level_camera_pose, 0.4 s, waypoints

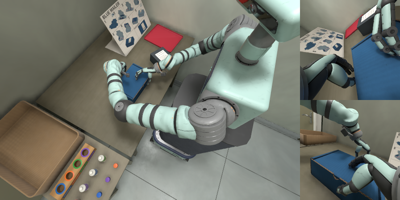R -13 746 481, -36 81 -47, -91 -19 37, 64, tips 13 2 104, 18 77 105, 5 79 104. L -139 763 556, 1 100 3, -16 3 -99, 17, tips 13 -24 104, 18 -54 105, 3 -54 105. Base. Camera 1574, 4 91 42, 100 -5 0
R497687370464581453409481537064t500500500i500500500m500500500 L465691389501600503484503401017t500500500i500500500m500500500 B500500500

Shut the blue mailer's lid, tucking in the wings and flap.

R497687370466581453409483537061m496493502 L465689389501600503484503401018t501501501i500501500
